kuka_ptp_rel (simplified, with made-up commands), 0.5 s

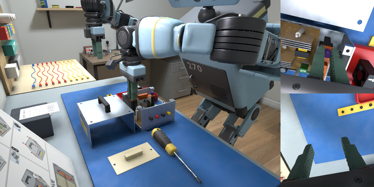R joints 138 38 -87 87 -76 105 -129, 547 -221 200, 0 0 -100, -1 100 0, 50. L joints 133 18 -96 93 -78 87 -106, 506 43 91, 0 0 -100, 0 -100 0, 11. Torso joints 358. Base. Camera 768 583 365, -44 -80 -40, -88 48 -1

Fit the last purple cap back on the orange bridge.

R: PTP_REL {A1 -0.04, A2 -0.12, A3 -0.03, A4 -0.37, A5 -0.05, A6 0.02, A7 -0.26}
L: PTP_REL {A1 -0.98, A2 -0.23, A3 -0.44, A4 -0.13, A5 -0.90, A6 -0.70, A7 0.07}
L: GRIP(0.0)
